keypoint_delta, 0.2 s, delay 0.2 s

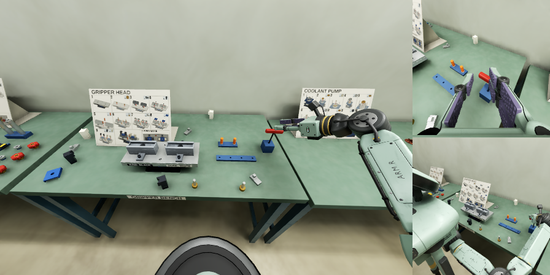R 322 348 475, -46 53 71, 84 0 54, 32. Base. Head 1 41. Camera 538, 0 65 76, 100 0 0

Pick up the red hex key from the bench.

R506480534495539443481538460 B500500500
